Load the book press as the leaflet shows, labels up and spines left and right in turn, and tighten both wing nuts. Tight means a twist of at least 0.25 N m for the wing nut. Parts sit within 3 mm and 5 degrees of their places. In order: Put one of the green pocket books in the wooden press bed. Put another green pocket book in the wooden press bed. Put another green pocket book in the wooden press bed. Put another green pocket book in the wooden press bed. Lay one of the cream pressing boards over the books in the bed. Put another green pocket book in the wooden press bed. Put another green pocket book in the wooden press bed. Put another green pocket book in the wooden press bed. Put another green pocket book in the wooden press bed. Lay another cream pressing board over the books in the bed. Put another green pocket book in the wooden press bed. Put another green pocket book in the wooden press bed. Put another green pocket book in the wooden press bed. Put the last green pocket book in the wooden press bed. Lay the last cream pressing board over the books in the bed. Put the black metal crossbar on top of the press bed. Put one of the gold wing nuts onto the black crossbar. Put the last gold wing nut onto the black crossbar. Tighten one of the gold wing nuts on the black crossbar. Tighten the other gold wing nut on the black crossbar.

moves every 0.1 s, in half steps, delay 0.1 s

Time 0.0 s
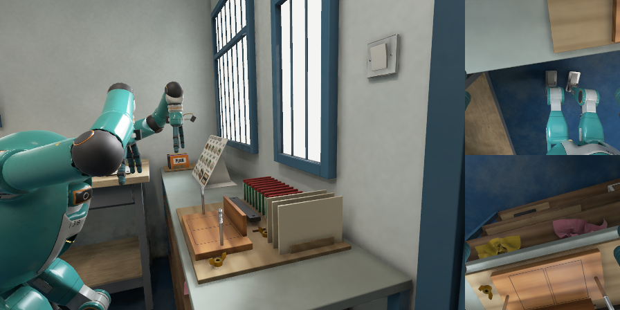C509 R423543446499600500490500600126t500425646i512574647m488574647e437519380 L445534526500600501510501400126t500575645i512426647m488426647e407509580

hold
R500496500 L500494500
R500482500e498484500 L498482500e496482499
R498466500500500498500e494470501 L498466500500500498500e495468497
R498454500e490456500 L498452500e493458497
R498446500e487448498 L498444498500500498500e493450493
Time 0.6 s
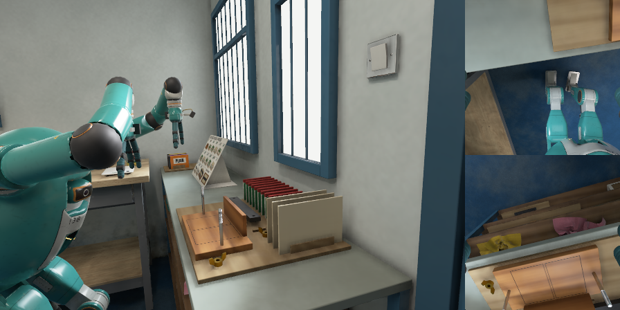C509 R423536446500600500490500600126t500425646i512574647m488574647e436513381 L445526527501600501510501400126t500575645i512426647m488426647e406503579

R498448498500500500500e487450496 L498448498e493452493
R498454498500500498500e487454496 L498454500e493456493
R500462500e485458497 L500460500e491460494
R498462500e482456493 L498462500502500498500e491460494
R498456500e478450492 L498454500e486454492
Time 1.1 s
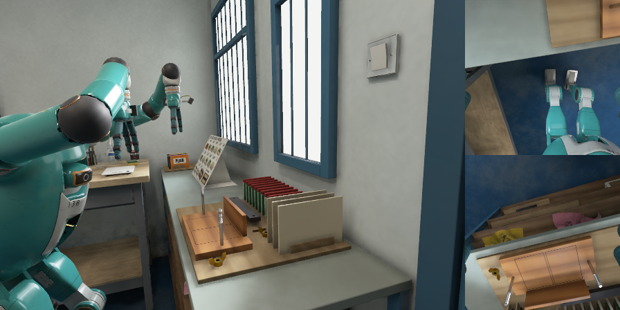C509 R423523446501600500490500600126t500425646i512574647m488574647e432499380 L444513526502600501510501400126t500575645i512426647m488426647e403490578

R498456500502500498500e476452492 L498454498e486454490
R500458500e474454493 L500458500e484456489
R500462498500500500500e472456493 L500464500e482458489
R500466500e471458495 L500468500e481460487
R502476500498500502500e469468496 L504478501498500502500e482468483
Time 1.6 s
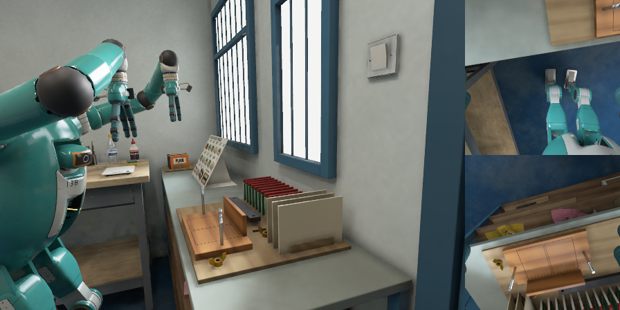C509 R422511446502600500490500600126t500425646i512574647m488574647e425486378 L444500526502600501510501400126t500575645i512426647m488426647e399478575

R504488499499500504500e467478496 L506492501499500504500e480476481
R508502500e481496497 L508508500501500504500e491492487
R506510501500500502500 Le501506496
R502508500 L502510502
hold
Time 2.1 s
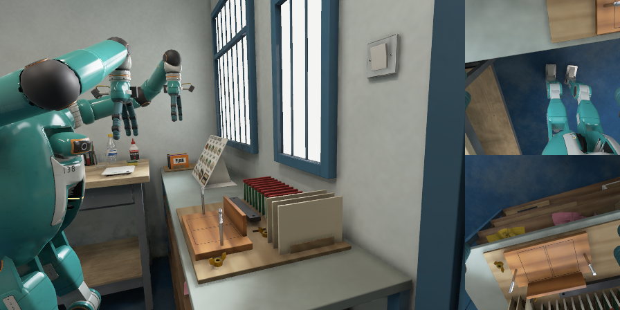C509 R424511446499600500490500600126t500425646i512574647m488574647e421485378 L446502527500600501509501400126t500575645i512426647m488426647e397476572

L496490499500500498500
E502502
E516518
E538545
E558568
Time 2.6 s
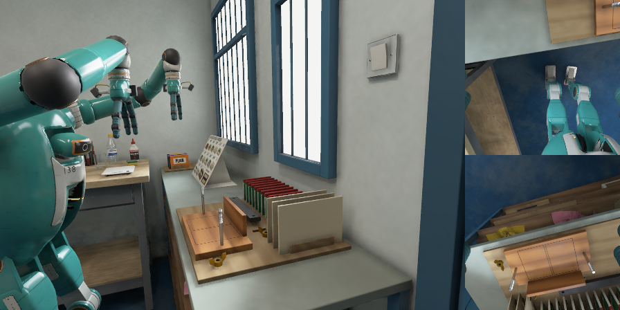C509 R424511446499600500490500600126t500425646i512574647m488574647e420484378 L445501526500600501509501400126t500575645i512426647m488426647e397476572

E562574
E548556
hold
hold
hold
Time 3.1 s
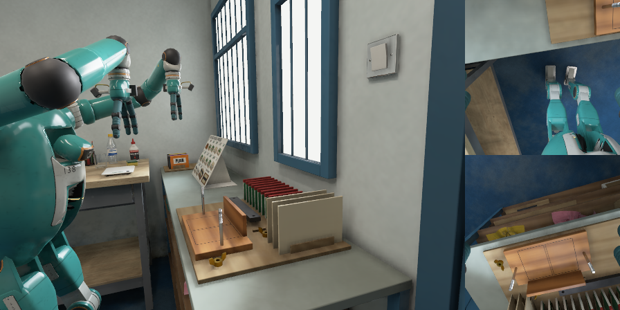C509 R423511446499600500490500600126t500425646i512574647m488574647e420484378 L445501526500600501509501400126t500575645i512426647m488426647e397476572

hold
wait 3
B501499501
B503495502
B507490503
B510486505
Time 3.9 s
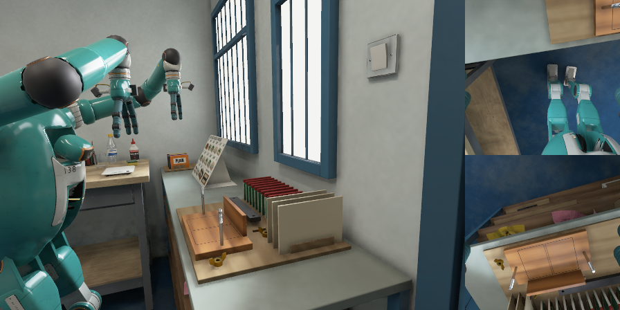C509 R425511445500600500490500599126t500425646i512574647m488574647e423484377 L446501526500600501510501401126t500575645i512426647m488426647e398476570

L504500496 B513482506
B515478508
B517474509
B520471510
B522469511
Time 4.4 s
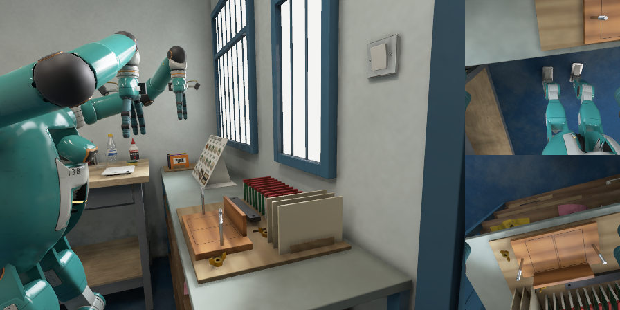C509 R435511436500600500487500599126t500425646i512574647m488574647e435484368 L454501517500600501513501401126t500575645i512426647m488426647e405476561

B523467512
B524465512
B525464512
B526464513
B526464513
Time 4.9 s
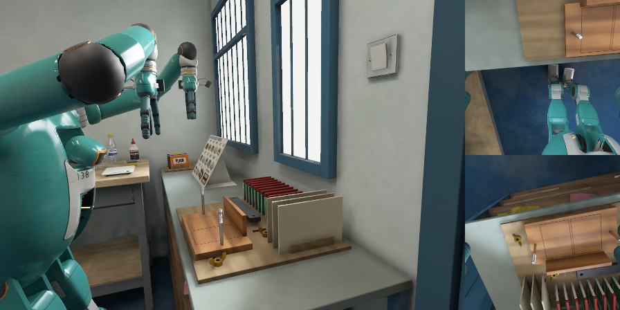C509 R455511421500600500481500598126t500425646i512574647m488574647e455484355 L469501503500600501518501402126t500575645i512426647m488426647e416476546

B525464513
B524465512
B524466512
B522469511
B520471510
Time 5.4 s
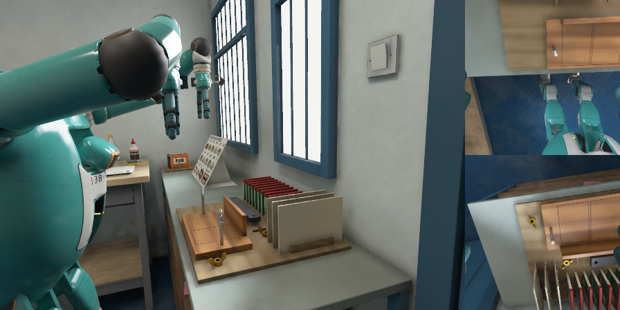C509 R472511410499600500477500597126t500425646i512574647m488574647e476484343 L482501492500600501523501403126t500575645i512426647m488426647e427476532

B518474509
B516478508
B513482507
B510486505
B507489504
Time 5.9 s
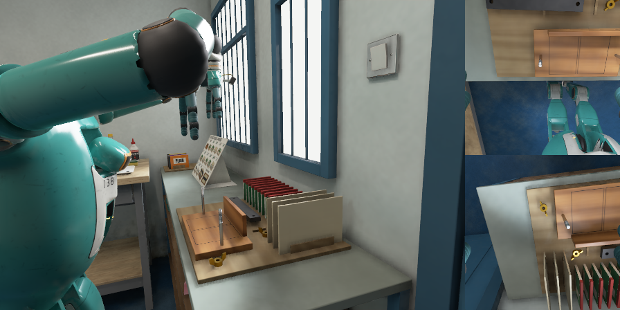C509 R481511404499600500475500597126t500425646i512574647m488574647e489484337 L490501487500600501525501403126t500575645i512426647m488426647e434476524

B504494502
hold
hold
R516504496501500496500t500502500i500498500m500498500e496492484 L507512519501500498500t500497500i500503500m500503500e492496506
R537510487502498492500t500511500i500489500m500489500e490482470 L518524532501498496500t500489500i500511500m500511500e482492514
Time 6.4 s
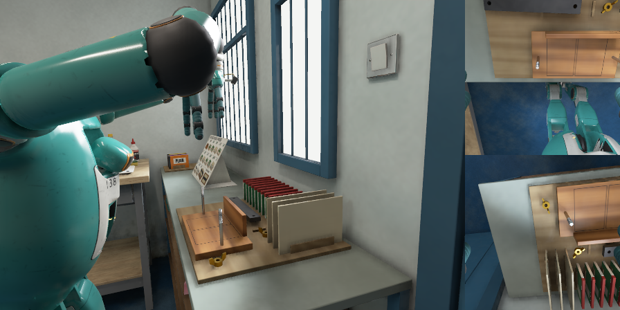C509 R483511403501600501474500597126t500425646i512573647m488573647e490484335 L491502488500600501525501403126t500575646i512427647m488427647e435476524

R550512483503498490500t500512500i500488500m500488500e485474463 L532538548500498492500t500488500i500512500m500512500e474490520
R555512482503498488500t500511499i500489499m500489499e482470460 L541548563501498488500t500489500i500511500m500511500e469490521
R555516482503498488500t500508499i500490499m500490499e482472462 L543558576501498488500t500492500i500511500m500511500e478506521
R557518482504496487500t500506500i500489500m500489500e481476464 L546564581501498488500t500494500i500511500m500511500
R559524481504496487500t500506500i500488500m500488500e488492470 L550570582501496488500t500495500i500511500m500511500
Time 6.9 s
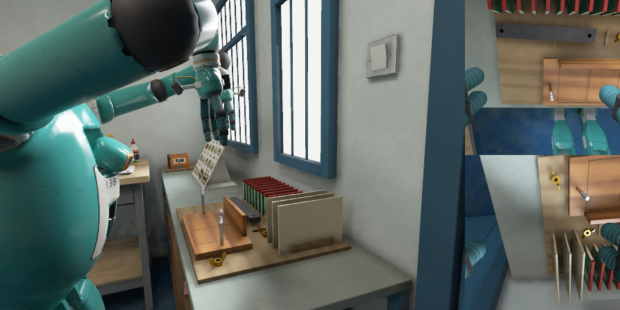C509 R498516398511599503472500596097t500441645i512555646m488555646e485477324 L502516506509600502527499404097t500559646i512445647m488445647e429477529

R560526479503498488500t500506500i500487500m500487500 L550570582502496486500t500494500i500511500m500511500
R560532479503498490500t500507500i500488500m500488500 L549578584504498487500t500493500i500511500m500511500
R559532481503498488500t500508500i500488500m500488500 L549578584504498487500t500492500i500511500m500511500
R556538478503498488500t500508500i500488500m500488500 L549586584501498488500t500492500i500511500m500511500
R552542471503498490500t500509500i500488500m500488500 L547590579501498490500t500491500i500512500m500512500
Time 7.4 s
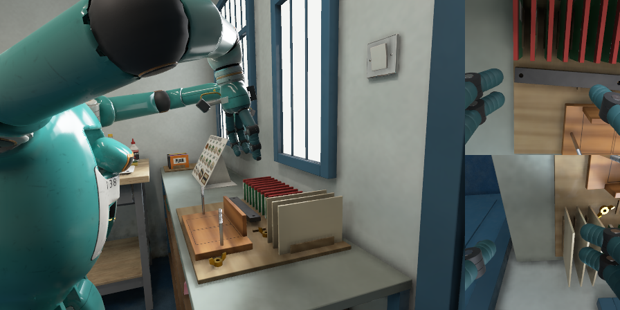C509 R515524393521598507470500595069t500451646i512538647m488538647e484481318 L517537529520598503529497404071t500549646i512461647m488461647e431488530

R546542461502498492500t500509500i500488500m500488500 L541594569503496490500t500491500i500512500m500512500
R539540455t500509500i500488500m500488500 L532594550502498492500t500491500i500512500m500512500
R526532457t500512500i500488500m500488500 L519590530502500494500t500490500i500513500m500513500
R515524467499500498500t500512500i500488500m500488500 L510584515t500488500i500513500m500513500
R507512481t500512500i500495500m500495500 L505566505t500488500i500506500m500506500
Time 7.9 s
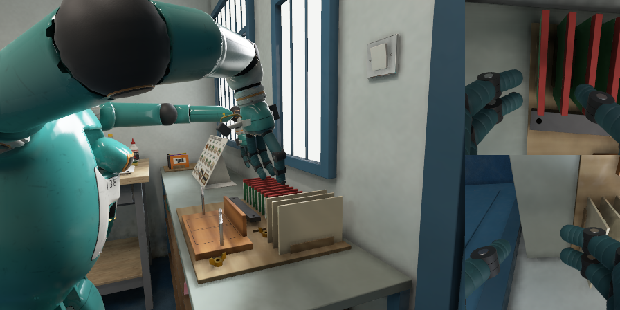C509 R524534382525597508469500595037t500467646i512520647m488520647e480486310 L524562541525597504530496405039t500535646i512478647m488478647e436501527

Rt500512500i500495500m500495500 L502546501t500487499i500506499m500506499
Rt500512500 L501524498t500487499
Rt500503499i500496499m500496499 Lt500496499i500505499m500505499
Rt500511495i500489496m500489496 Lt500489496i500511497m500511497
Rt500503499i500498499m500498499 Lt500498500i500501500m500501500
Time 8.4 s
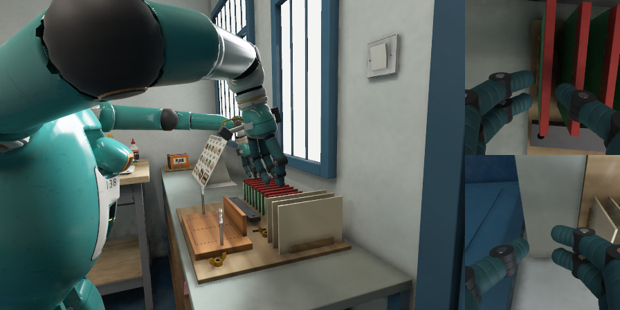C509 R525534381525597508469501595016t500480644i512513646m488513646e480486309 L525568541526597505530497405017t500520645i512486646m488486646e436505526

Rt500512497i500493498m500493498 Lt500489497i500506498m500506498
Rt500517494i500489496m500489496 Lt500501502i500495502m500495502
Rt500497501i500503501m500503501 L500502500
Rt500493504i500508503m500508503 L505510497500498500500
L508520494
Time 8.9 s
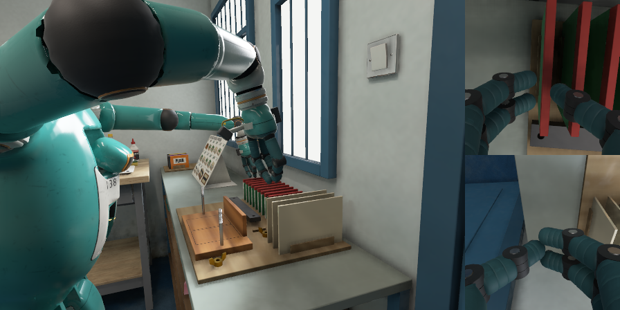C509 R524534381525597508469501595005t500487643i512510645m488510645e480486309 L525569541526597505531497405014t500517645i512485647m488485647e437505525

L506526493
L503524497t500496500i500505500m500505500
L500514500t500495500i500506500m500506500
Lt500495500
Lt500495500i500506499m500506499
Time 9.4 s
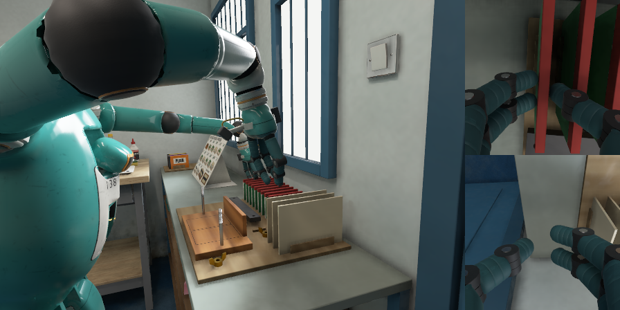C509 R524534381525597508469501595014t500483646i512515647m488515647e480486309 L526574540526597505531497405007t500513646i512490647m488489647e438507524

Lt500500499i500506500m500501500
Lt500489495i500509496m500509496
L500498500t500479489i500516492m500517492
L497486497502500501500t500470482i500522487m500523487
L493468496506500502500m500522488
L487456496t500472483i500522488
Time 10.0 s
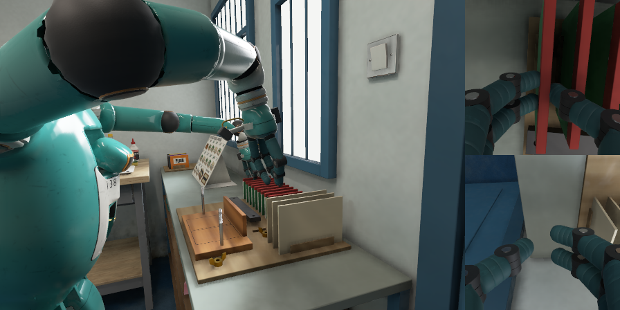C509 R525534381525597507469501595014t500483646i512515647m488515647e480487309 L525571540525597507531499405003t500511645i512492646m488491646e437505525

L479448492502500501500m500522489
L468432489
L457418484
L450416470
L449424451496500499500
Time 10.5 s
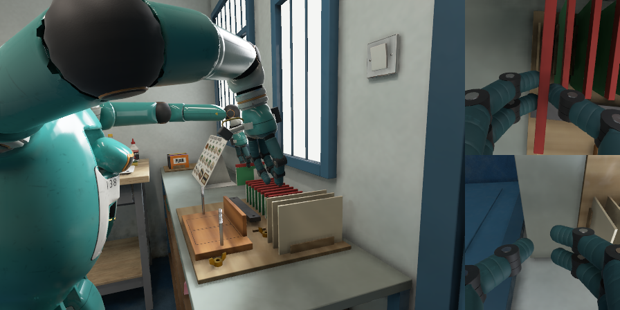C509 R524534381525597508469501595014t500483646i512515647m488515647e480486309 L513550534525596508531500405002t500511644i512492647m488491646e426494534

L454446419492502498500
L460470391490502499500
L465484378490500499500
L467486379488500497500
L466488376488500497500
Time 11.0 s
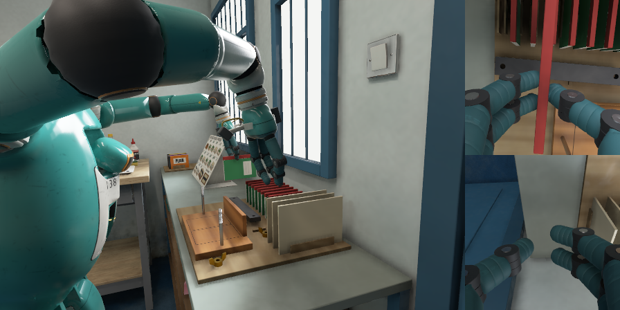C509 R525534381525597508469501595014t500483646i512515647m488515647e480487309 L503543507528596501531492405002t500511644i512492647m488491646e420490538

L465490378488500497500
L466492376488500497500
L466496376488500499500
L466504376488500499500
L465512380488500497500
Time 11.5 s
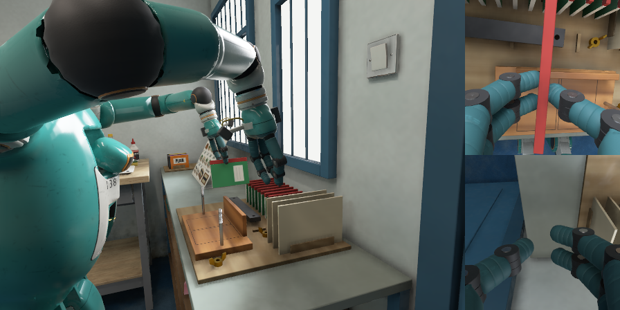C509 R525534381525597507469501595014t500483646i512515647m488515647e480486309 L492543470531595491531481407002t500511644i512492647m488491646e426491534

L463516378488502497500
L465518378488502497500
L467526385488500497500
L470538398490500497500
L479560428494500498500e533540462
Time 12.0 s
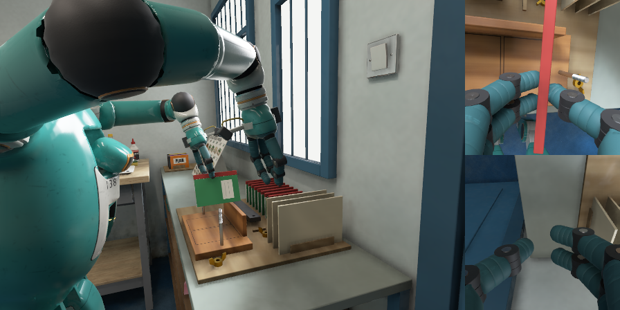C509 R525534381525597507469501595014t500483646i512515647m488515647e480486309 L484549442533593482529472409002t500511644i512492647m488491646e440498522

Re500508500 L488574461496500499500t500473485i500523487m500523488e517544476
L496564484
L498546493
L499520496
hold
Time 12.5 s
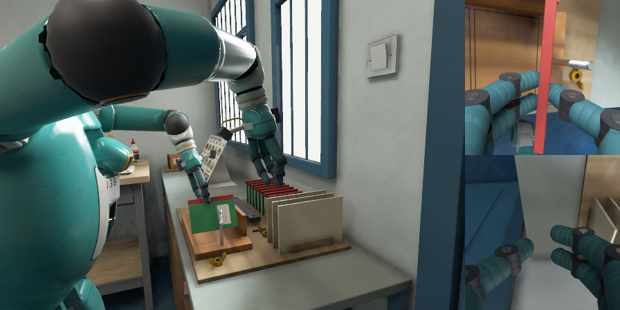C509 R525534381525597508469501595014t500483646i512515647m488515647e480487309 L482564436534592481529470409002t500511644i512492647m488491646e443507519

hold
hold
hold
L509514507503498503500
L516530509505496504500
L514534508506496502500
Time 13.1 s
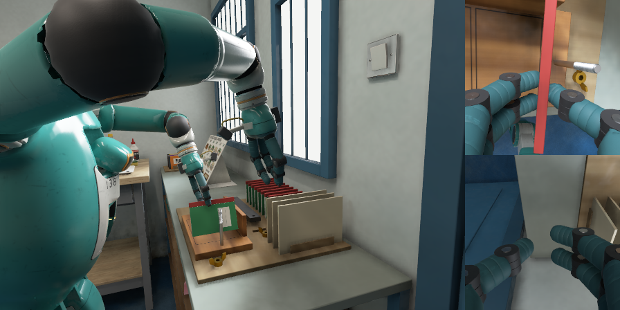C509 R524534381525597507469501595014t500483646i512515647m488515647e480487309 L484568437532593484531473409002t500511644i512492647m488491646e443508518

L511528505504498501500t500479490i500518491m500518492
L507516504502498501500t500493497i500506497m500506497
Lt500501500i500499500m500499500
Lt500502500i500498500m500498500
L500502500t500503500i500497500m500497500
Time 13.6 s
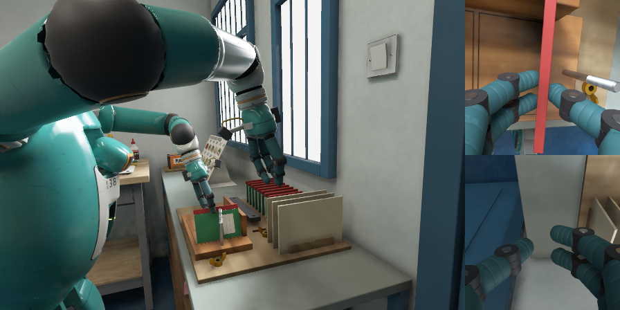C509 R524534381525597508469501595014t500483646i512515647m488515647e480487309 L486571438532594486532475409007t500513645i512489647m488489647e444510517

Lt500504500i500496500m500496500
Lt500512500i500487500m500488500
Lt500509501i500489500
Lm500492500
hold
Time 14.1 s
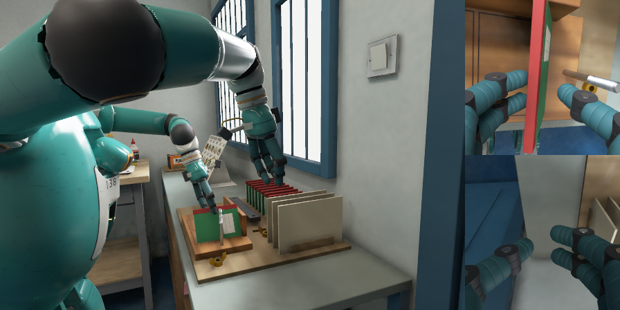C509 R524534381525597508469501595014t500483646i512515647m488515647e480487309 L486571438532594486533475409028t500523646i512478647m488478647e444510517

L500500500499500502500t500503500i500497500m500497500
L501506498498504506500t500511500i500489500m500489500
L502512499495506509500t500513500i500488500m500488500
L500516508493508510500t500510500
L497518518493508510500
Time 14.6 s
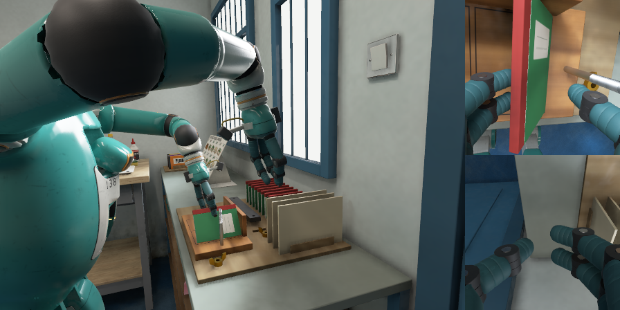C509 R525534381525597508469501595014t500483646i512515647m488515647e480487309 L485574439525595481530474408053t500536646i512465647m488466647e443511518

L493524525493508510500
L490530528493508510500
L492538529492508512500
L492542529495508511500
L493536527496504505500
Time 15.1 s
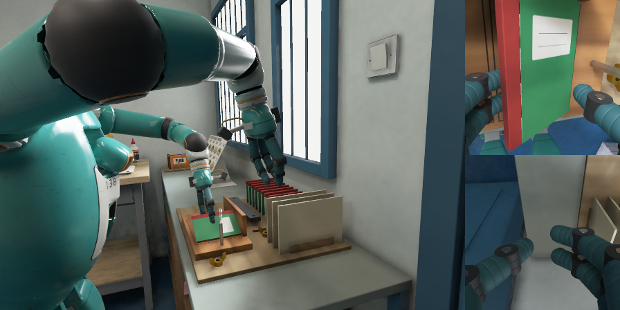C509 R525534381525597508469501595014t500483646i512515647m488515647e480487309 L483583446513596474526471408055t500536646i512464647m488465647e437515523

L492526523i500500499
L491516526
L490506530
L493502519
hold
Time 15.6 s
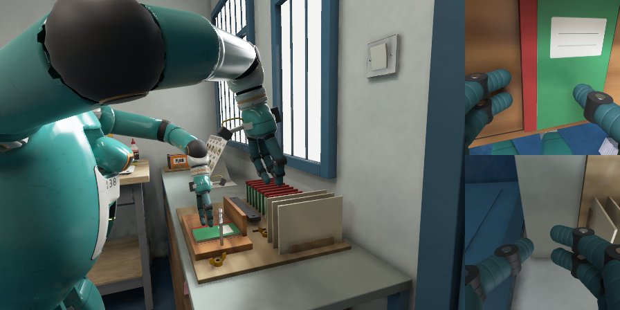C509 R524534381525597508469501595014t500483646i512515647m488515647e480487309 L481586452513595473526470408055t500536646i512464646m488465647e431516528

L500500500
hold
L501500498
L504500493
L508500486
L510500478
L509500475
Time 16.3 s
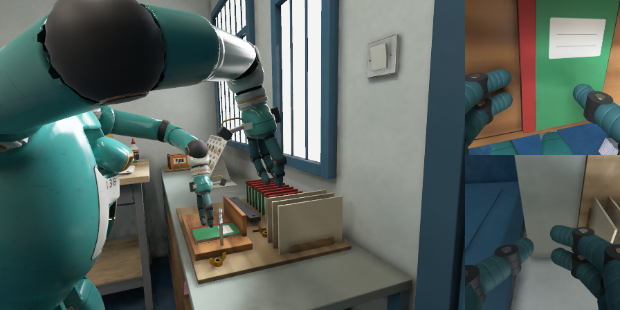C509 R524534381525597507469501595014t500483646i512515647m488515647e480487309 L482586450513595473527471408055t500536646i512464646m488465647e434517525

L505500481
hold
hold
hold
L499492504
L497482510
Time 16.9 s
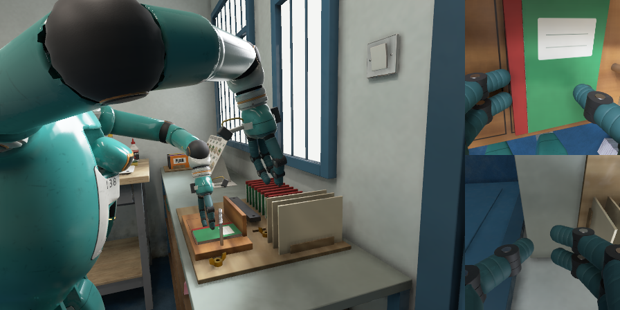C509 R524534381525597508469501595014t500483646i512515647m488515647e480488309 L483586447513595473527471408055t500536646i512464646m488465647e435517524

L497460510e499468510
L500438508t500499500
L508418523502500501500t500496499i500503500m500503499
L519410545504500499500t500496500m500504500
L535430576509498498500t500496500i500505501m500505500
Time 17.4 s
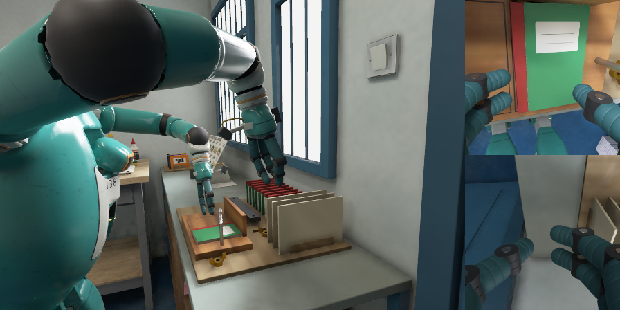C509 R525534381525597508469501595014t500483646i512515647m488515647e480487309 L484570452514596474527471408052t500535645i512465646m488466646e433505528

L550460605511498497500t500495500i500505500m500505500
L557476617514498495500t500495500i500505500m500505500
L560480620514498495500t500495500i500505500m500505500
L558486620514496495500t500495500i500505500m500505500
L558492620514496495500t500495500i500505500m500505500
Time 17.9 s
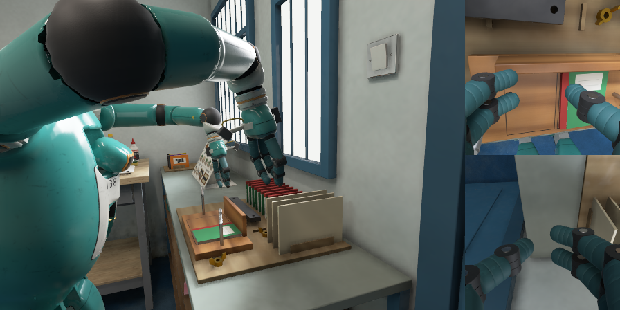C509 R524534381525597508469501595014t500483646i512515647m488515647e480488309 L498560481518597485528481406038t500528645i512472646m488473647e428498533

L558500620514498494500t500495500i500505500m500505500
L558508622514498494500t500495500i500505500m500505500
L558514620516496496500t500495500i500505500m500505500
L557516617514496495500t500495500i500505500m500505500
L552518606514498494500i500505500m500505500
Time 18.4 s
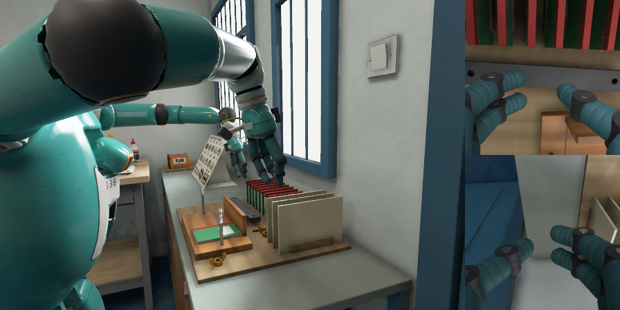C509 R524534381525597507469501595014t500483646i512515647m488515647e480488309 L515561514522598498530491405024t500520645i512479646m488480647e430500531

L543522591512498495500t500498499i500502499m500502499
L528530556507498496500t500489496i500508497m500508497
L514534525505498497500t500497499i500502499m500502499
L504524507t500492498i500506499m500506499
Lt500505502i500498502m500497502
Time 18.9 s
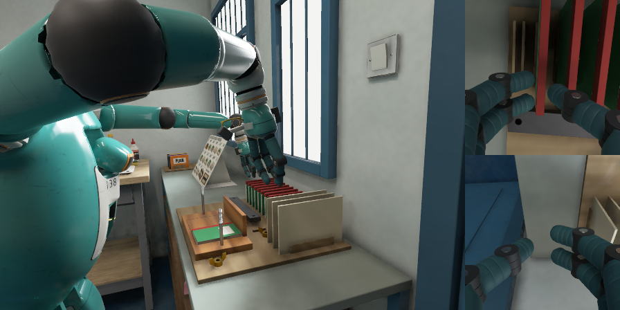C509 R525534381525597507469501595014t500483646i512515647m488515647e480488309 L523568531525597505531497405009t500512643i512486645m488486645e434504528

Lt500505502
hold
hold
L501514498
L501524496
